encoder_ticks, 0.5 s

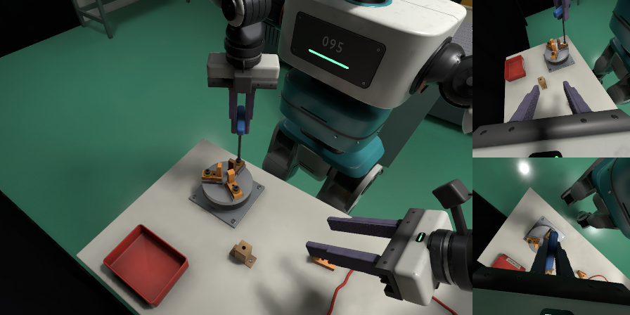R joints 121 26 -99 115 -63 83 40, 341 -65 212, 0 0 -100, -71 71 0, 17. L joints 29 60 -8 113 -71 89 -53, 408 217 191, 10 -72 -69, -99 -4 -10, 60. Torso joints 386. Base. Camera 668 251 634, -46 -46 -76, -72 69 2
3426,2349,920,3359,1337,2997,2502,17,2373,2736,1952,3333,1239,3055,1449,60,386,0,0,2048

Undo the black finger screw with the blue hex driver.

3519,2330,819,3362,1395,2914,3094,0,2372,2736,1952,3333,1239,3055,1448,60,387,0,0,2048
